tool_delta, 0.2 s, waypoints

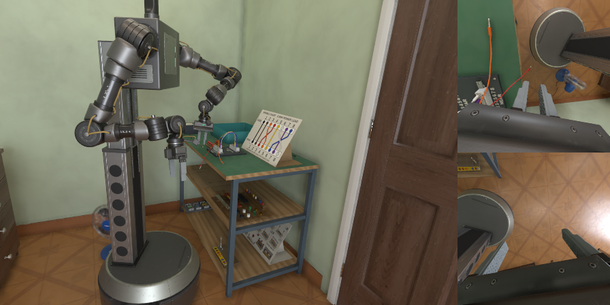R -189 405 1002, 10 98 -20, 52 -22 -82, 110. L -142 383 1482, -11 99 0, -98 -11 -15, 21. Base. Camera 1265, 1 28 96, 100 -5 0

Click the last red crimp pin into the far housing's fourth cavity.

R500501500 L520501563510457569500 B500500500
